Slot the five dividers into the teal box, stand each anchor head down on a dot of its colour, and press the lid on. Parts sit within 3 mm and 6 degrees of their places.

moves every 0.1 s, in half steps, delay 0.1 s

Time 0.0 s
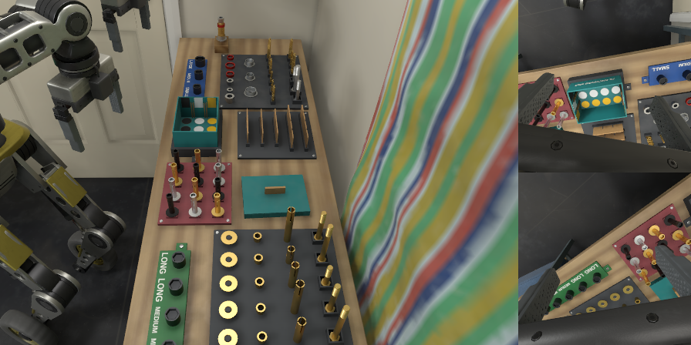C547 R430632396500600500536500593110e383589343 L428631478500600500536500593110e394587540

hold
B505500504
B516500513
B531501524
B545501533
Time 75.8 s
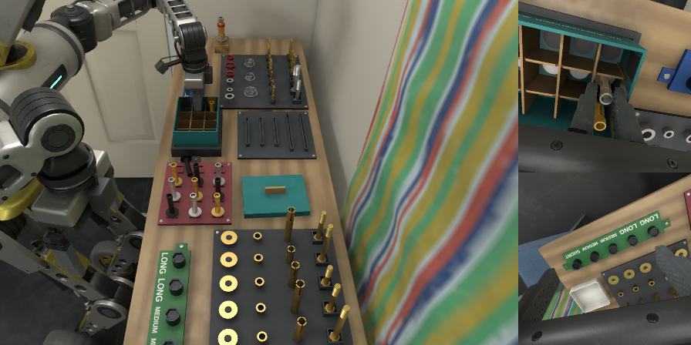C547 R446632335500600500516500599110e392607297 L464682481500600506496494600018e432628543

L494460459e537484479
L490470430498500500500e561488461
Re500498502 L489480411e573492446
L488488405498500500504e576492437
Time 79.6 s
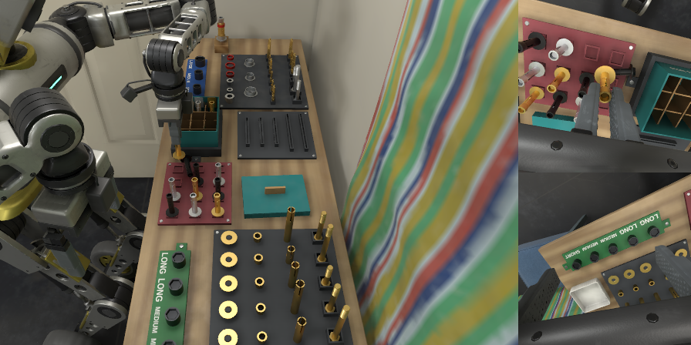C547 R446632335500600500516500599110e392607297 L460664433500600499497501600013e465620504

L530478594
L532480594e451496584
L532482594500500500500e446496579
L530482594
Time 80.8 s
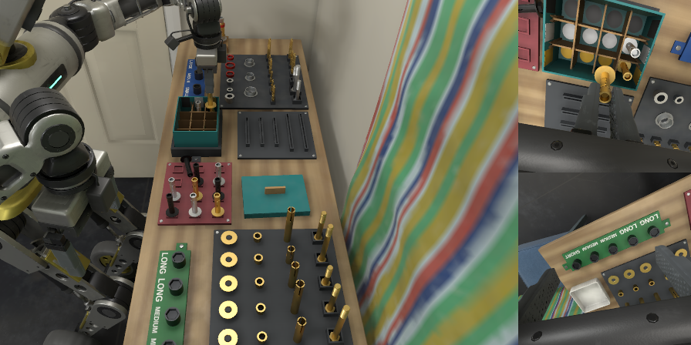C547 R446632335500600500516500599110e392606297 L474663473500600499497501600013e441623536

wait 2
L500500500
hold
L500504500500498500500
L500512502
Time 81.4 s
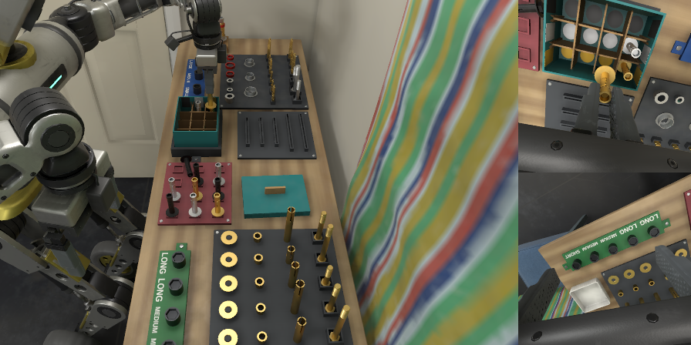C547 R446632335500600500516500599110e392606297 L474663473500600499496501600013e441623536

L500524502
L500532502
L500540500
L500544500
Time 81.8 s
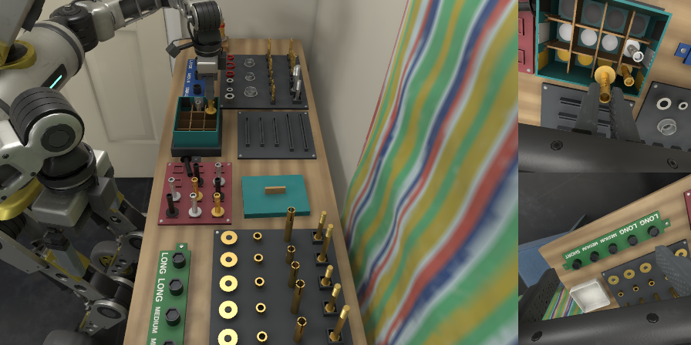C547 R446632335500600500516500599110e392606297 L474670474500600499496501600013e440626537

L500544500
L500540500
L500536500
L500530500
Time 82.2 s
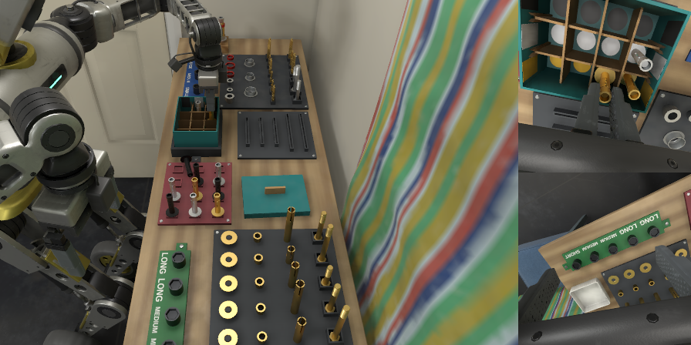C547 R446632335500600500516500599110e392606297 L474679473500600499496501600013e440629537

L500520500
L500514500500500498510
L500506500500500498505
hold
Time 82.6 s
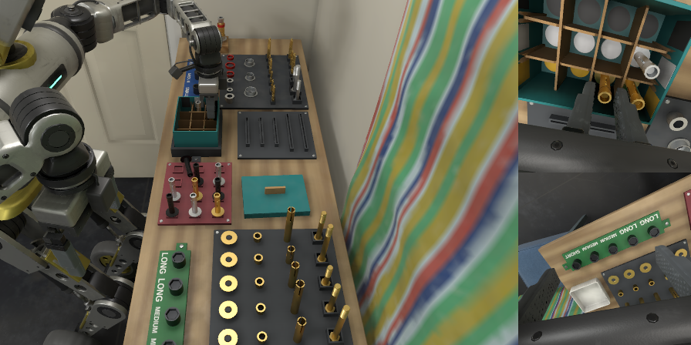C547 R446632335500600500516500599110e392606297 L474682474501600499496501600019e439630537

L500500500
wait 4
L498478498e505484497
L498458490500500502503
L496458459
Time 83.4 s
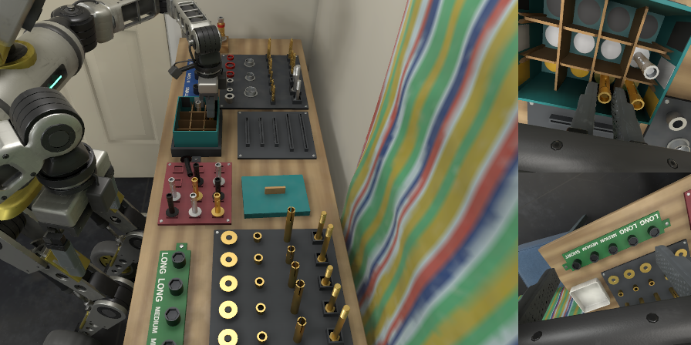C547 R446632335500600500516500599110e392607297 L474679473501600499496501600018e440627537

L495468426
L494480408502500500500
L492488402502500500506
L491490400
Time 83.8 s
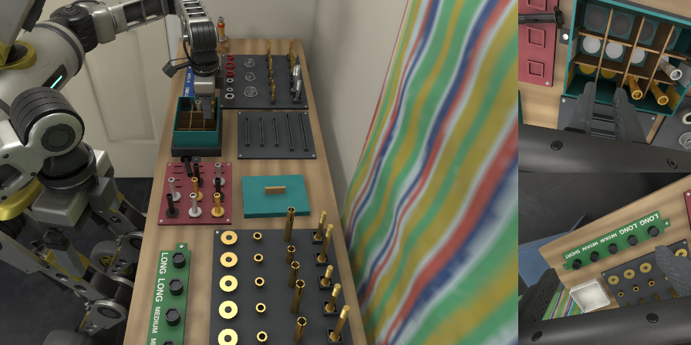C547 R446632335500600500516500599110e392607297 L472673457500600500496500600027e454626523

L491490400498500500503
L492490402
L492490404500500500500
L493498412e531486414
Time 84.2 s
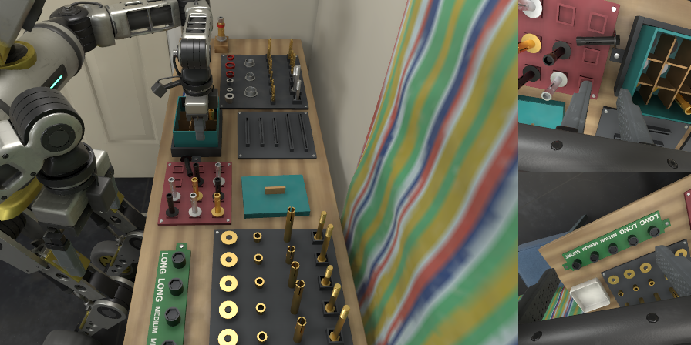C547 R446632335500600500516500599110e392607297 L470671435500600500496500600030e465625503

L493508426e521492428
L496520459
L498526486498500500503
L500520498
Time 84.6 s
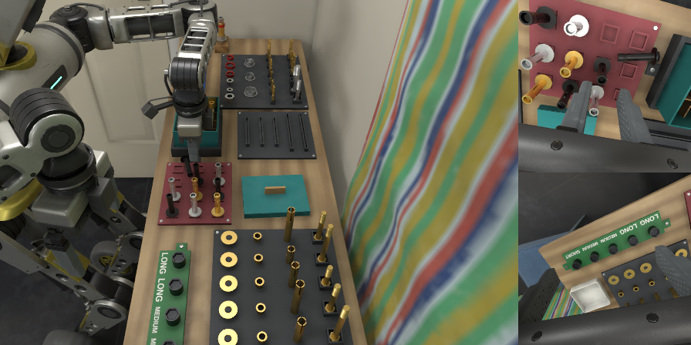C547 R446632335500600500516500599110e392607297 L469673422500600500496500600032e468625493

hold
hold
hold
L500516500500500500493
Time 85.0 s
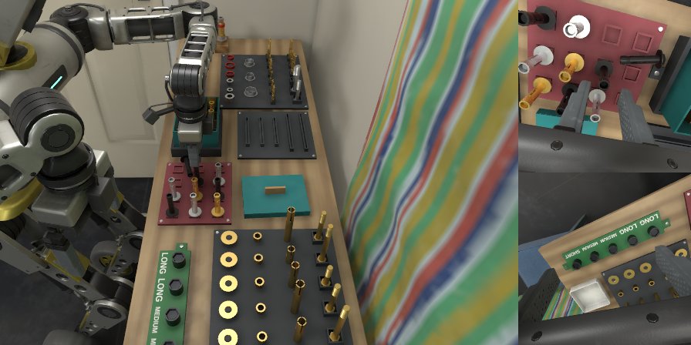C547 R446632335500600500516500599110e392607297 L469675422500600500496500600033e468626494

L500532498
L500534498
L500528500
L500516500
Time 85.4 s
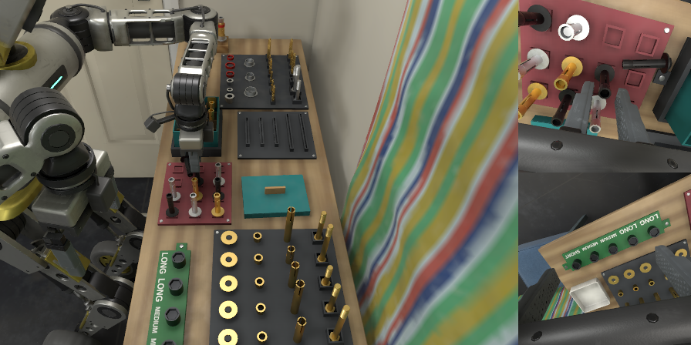C547 R446632335500600500516500599110e392607297 L469682421500600500496500600026e468629493

hold
hold
L500500502500500500482
hold
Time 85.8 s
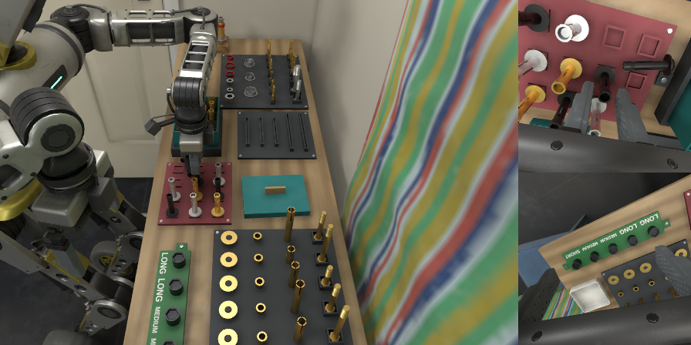C547 R446632335500600500516500599110e392607297 L469682422500600500496500600013e468630494

L500502500
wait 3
L500478500
L500452502
L495428518
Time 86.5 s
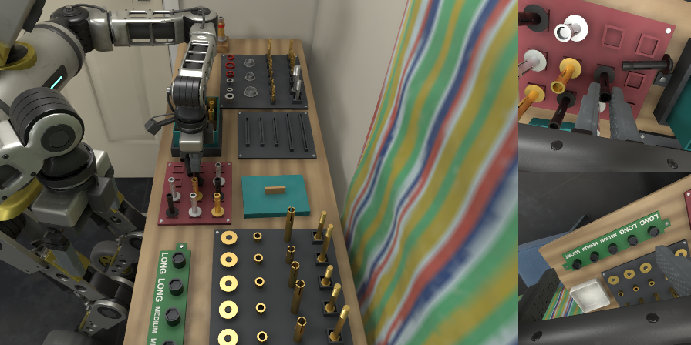C547 R446632335500600500516500599110e392607297 L469679422500600500496500600013e468627494

L490420539
L484436566502500500500
L478460590
L475474599504500501500
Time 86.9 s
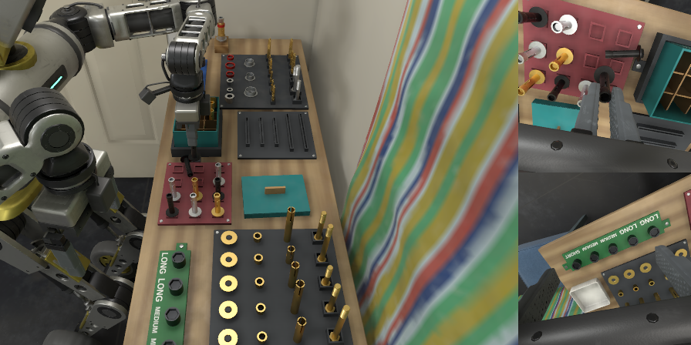C547 R446632335500600500516500599110e392607297 L466665433500600500496500600013e464621506

L474480603
L474482603504500501500
L474480603504500501500
L474480603e423494585
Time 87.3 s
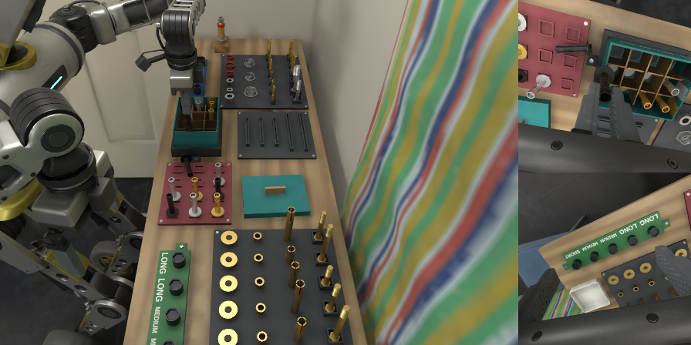C547 R446632335500600500516500599110e392607297 L461660455501600503496498600013e451621526

L475484601504500501500
L478494594
L482506578504500503500
L489520549
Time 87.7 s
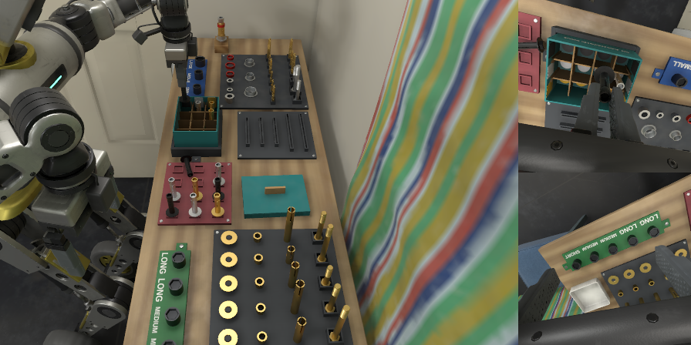C547 R446632335500600500516500599110e392607297 L456658476501600504496496600013e433622542

L495530518
L500522502
hold
L500502500
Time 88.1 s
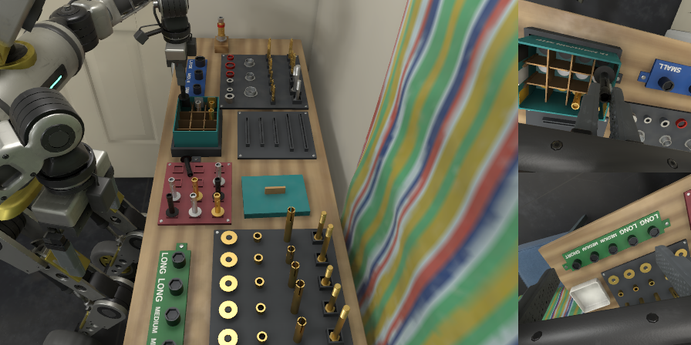C547 R446632335500600500516500599110e392607297 L455662481500600506496494600013e430623543

hold
hold
hold
L502504500500500498500
L502510500503502496500
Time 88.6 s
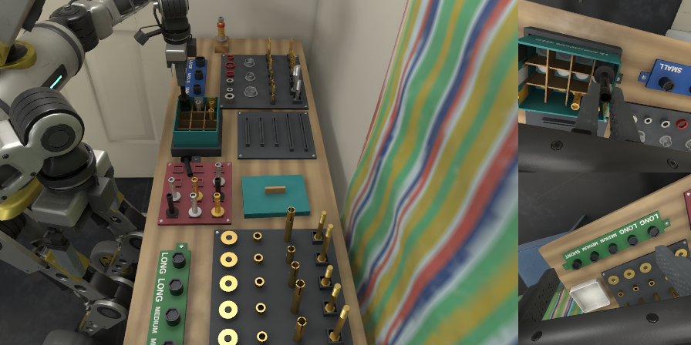C547 R446632335500600500516500599110e392607297 L455662481500600505496495600013e430624543

L500522502
L500534502500500500500
L500540502
L500542502
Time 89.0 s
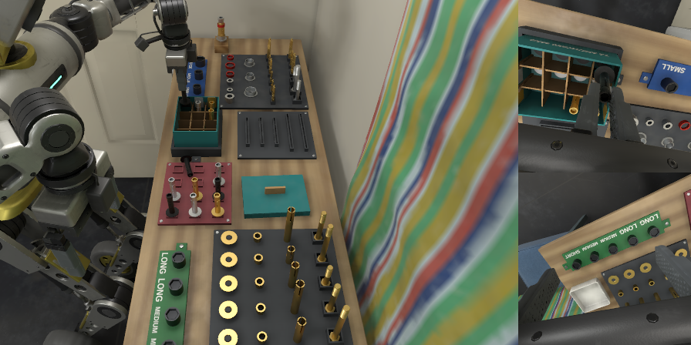C547 R446632335500600500516500599110e392607297 L455668481501600506496494600013e429625544

L500544500
L500542500
L500536500
L500530500
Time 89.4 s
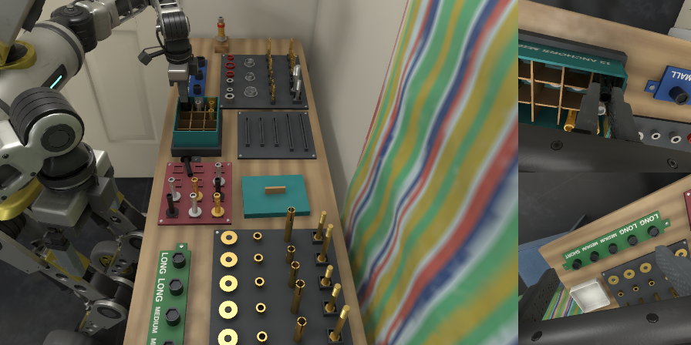C547 R446632335500600500516500599110e392607297 L455678481501600506496494600013e428628545

L500520500
L500512500500500500510
L500506500500500500505
L500502500
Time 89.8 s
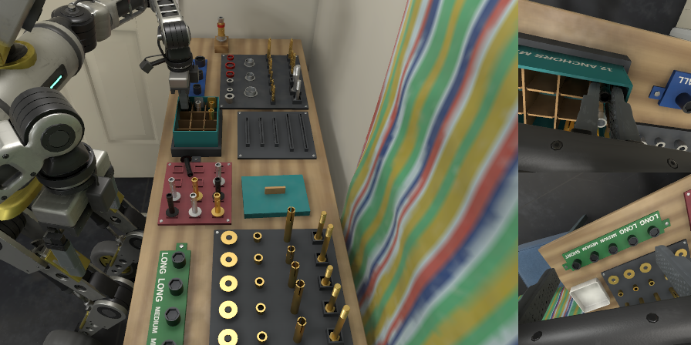C547 R446632335500600500516500599110e392606297 L455682481501600506496494600019e428629545

hold
hold
hold
L503478496
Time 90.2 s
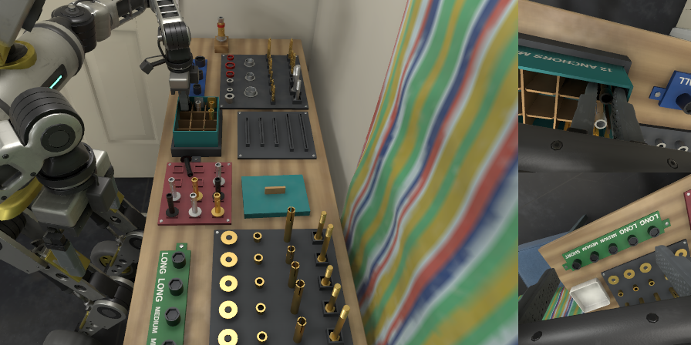C547 R446632335500600500516500599110e392607297 L455682481501600506496494600018e428629545

L506458489500500500503
L518458460e553488473
L533472430498500500500e582490452
L541484413
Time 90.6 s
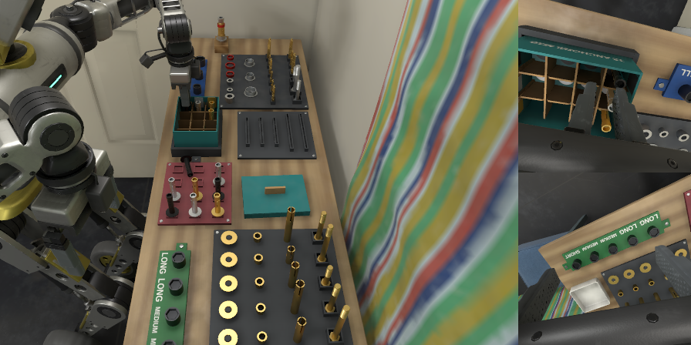C547 R446632335500600500516500599110e392606297 L459674473501600505496495600021e438627538

L542488409498500500504
L542490407496500499500
L542492407496500499503
L542492407496500499500
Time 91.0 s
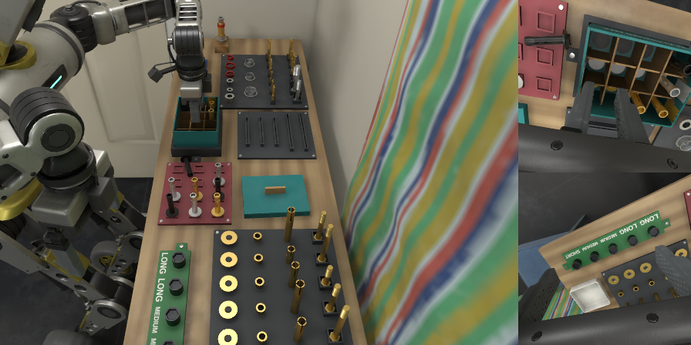C547 R446632335500600500516500599110e392607297 L468672452501600504496496600028e456627521

L542492409
L542492409496500499500
L542494409496500499504
L539500417496500499500
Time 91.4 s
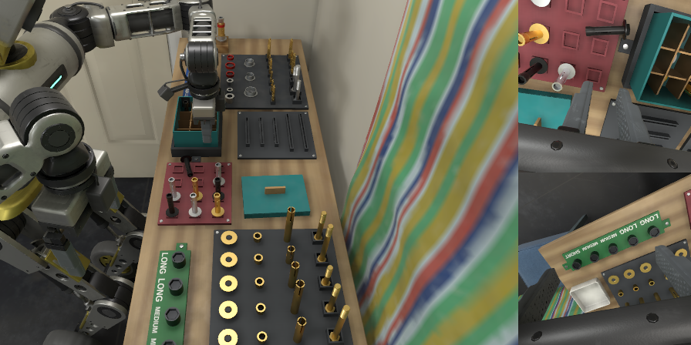C547 R446632335500600500516500599110e392607297 L477670432500600502496498600032e466626501

L532508432
L520520461
L508528487
L502520498
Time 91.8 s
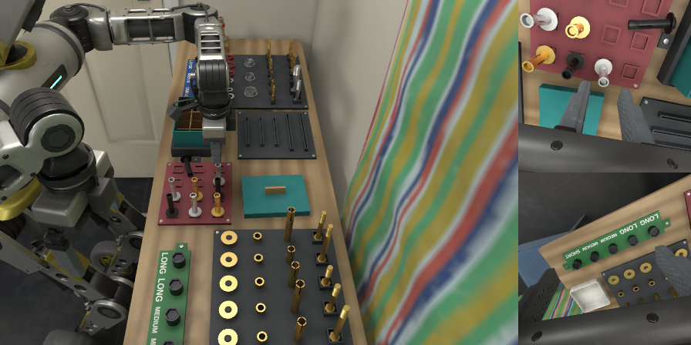C547 R446632335500600500516500599110e392607297 L482674422500600501496499600032e468628492

L500508502
L500502502
hold
hold
L500516500498500502494
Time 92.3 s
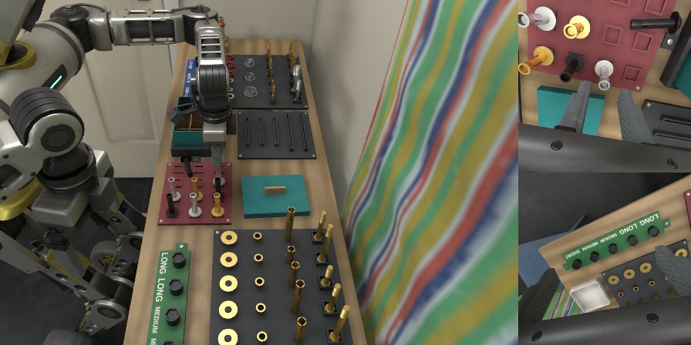C547 R446632335500600500516500599110e392607297 L482675422501600500496500600032e468628492

L500532500
L502536500
L502530500
L500518500
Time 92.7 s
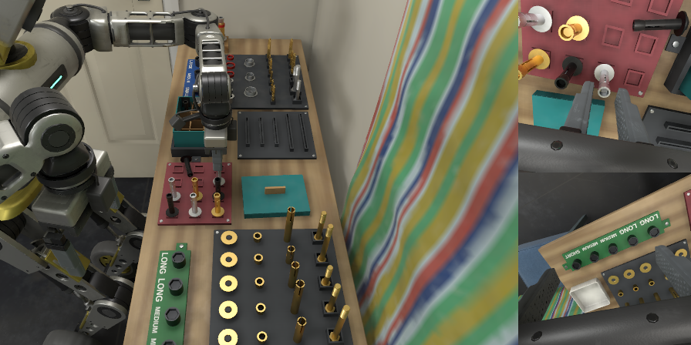C547 R446632335500600500516500599110e392607297 L482681422500600500496500600026e468632493

hold
hold
L500500500500500500482
hold
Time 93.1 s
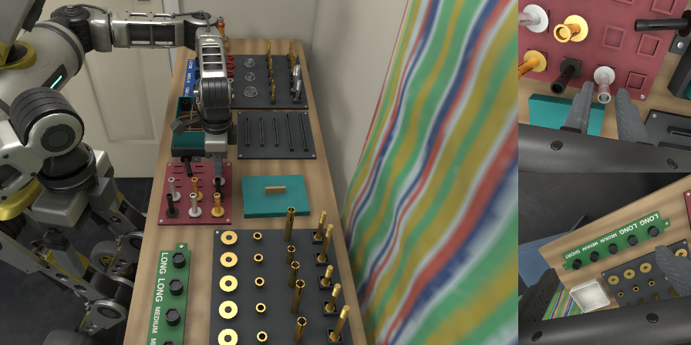C547 R446632335500600500516500599110e392607297 L482683422500600499496501600026e468632493

hold
hold
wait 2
L500478498
L500454502
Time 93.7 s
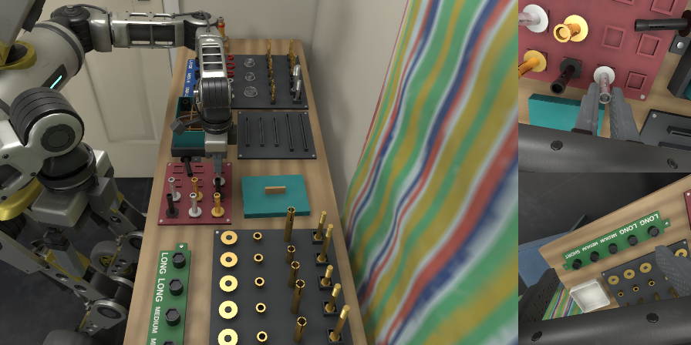C547 R446632335500600500516500599110e392607297 L482682422500600500496500600013e468631493

L496434512e500460510
L490426529
L480436554
L472454577
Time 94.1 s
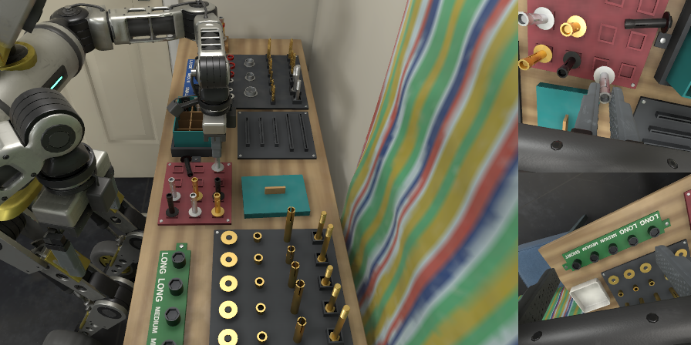C547 R446632335500600500516500599110e392607297 L481668427500600499496501600013e467624499

L469468588
L468476590
L468482592
L468482594
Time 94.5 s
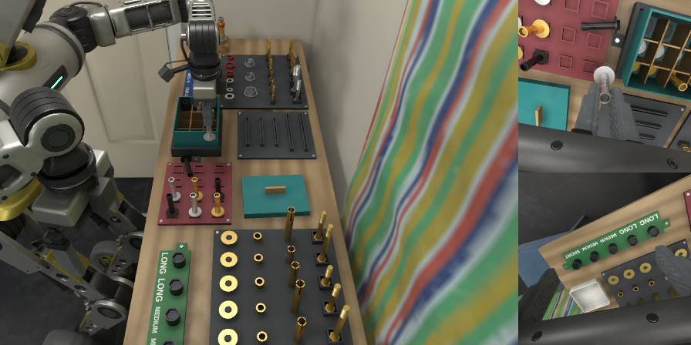C547 R446632335500600500516500599110e392607297 L474661446501600499496501600013e458622517

L468480594
L468482590
L470494580
L476510565
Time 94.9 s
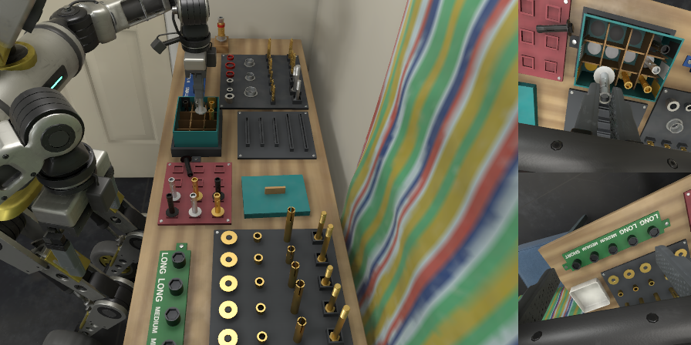C547 R446632335500600500516500599110e392607297 L467657466501600499496501600013e444623534

L486522538
L496528514
L500520502
hold
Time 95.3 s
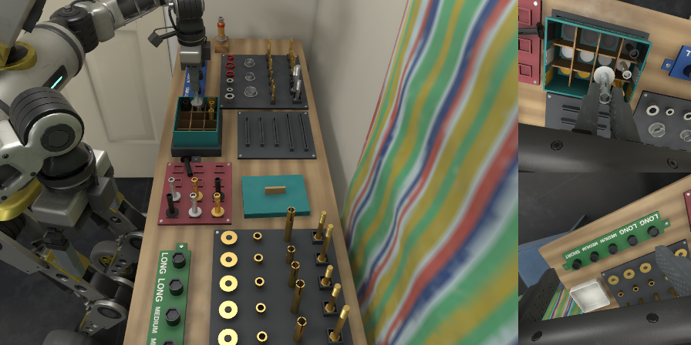C547 R446632335500600500516500599110e392607297 L464662473500600500496500600013e438625538

hold
L500500498
hold
hold
L500504502e498496500
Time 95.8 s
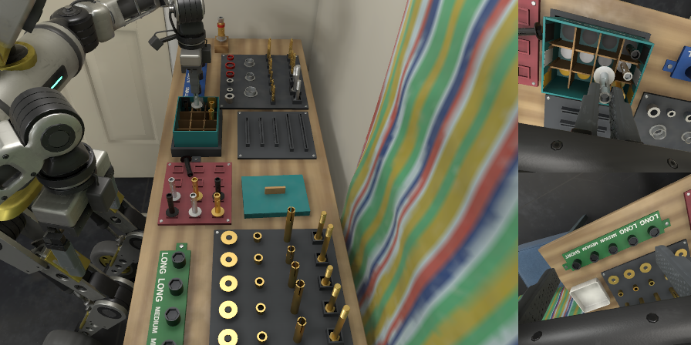C547 R446632335500600500516500599110e392607297 L464663473500600500496500600013e439625538

L500512502e496496501
L500522502502498498500
L500534500
L500540500500500500500
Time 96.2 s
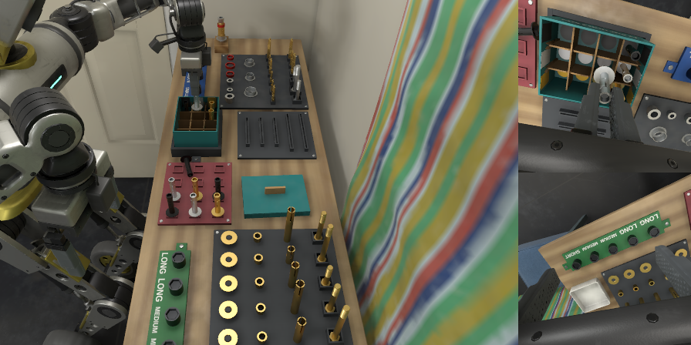C547 R446632335500600500516500599110e392607297 L464666473501600501495499600013e438626539

L500544500
L500544500
L500542500
L500536500
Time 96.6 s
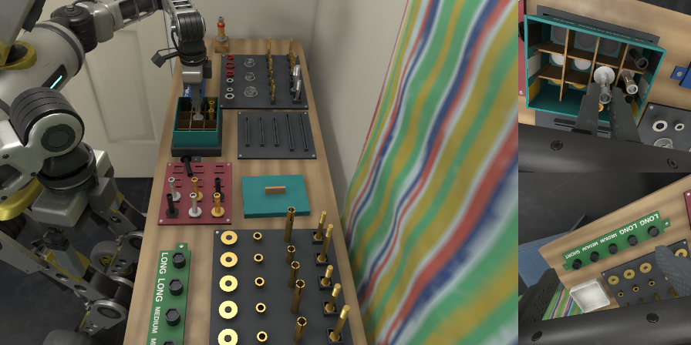C547 R446632335500600500516500599110e392607297 L464676473500600501496499600013e437629539

L500528500
L500520500
L500514500500500500510
L500506500500500500505
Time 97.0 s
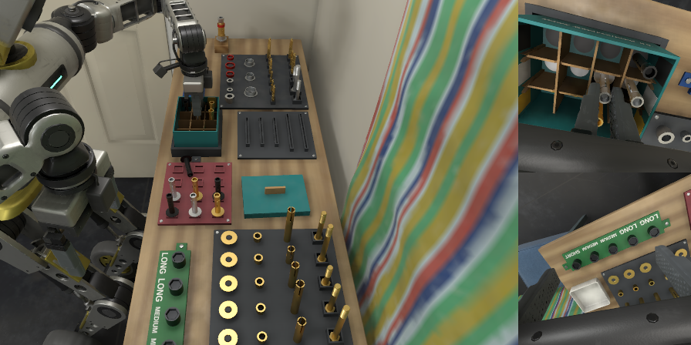C547 R446632335500600500516500599110e392607297 L464682473500600500496500600013e437630539

hold
L500500500
hold
hold
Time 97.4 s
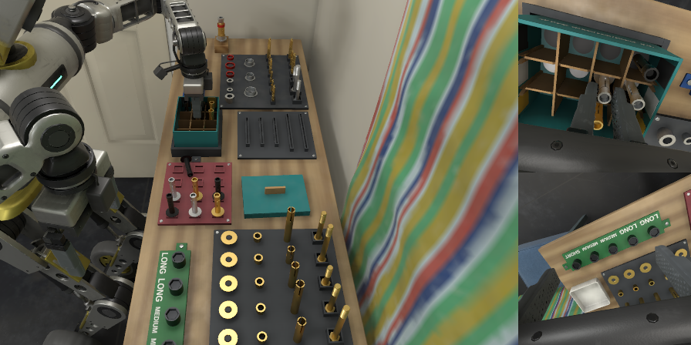C547 R446632335500600500516500599110e392607297 L464682473500600500496500600018e437630539

hold
hold
L500478498
L500456490500500500503
L494458457
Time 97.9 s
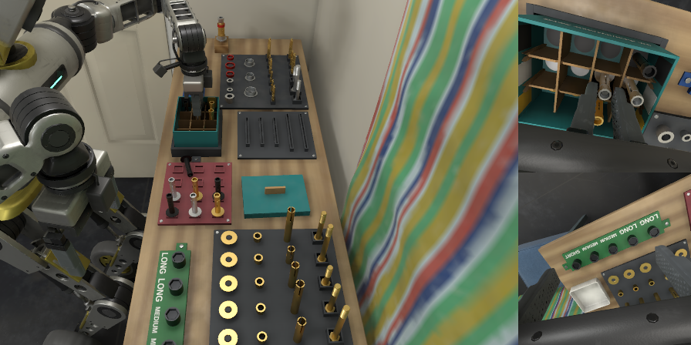C547 R446632335500600500516500599110e392607297 L464678472501600500496500600020e438629539

L489472424e569492444
L490482405e580492427
L488488401500500500504
L487492399
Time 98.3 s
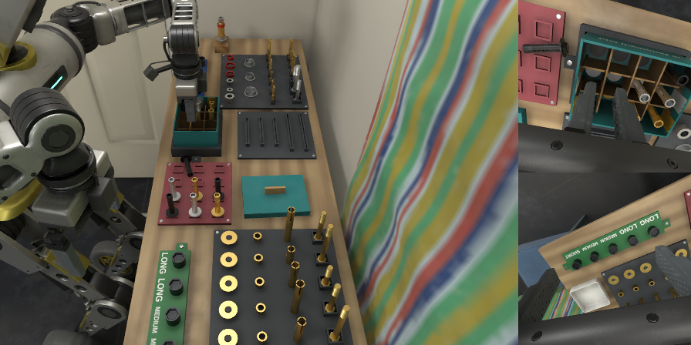C547 R446632335500600500516500599110e392607297 L462673453501600501496499600025e454628524

L487492399498500500503
L489492399
L488492401
L487492401
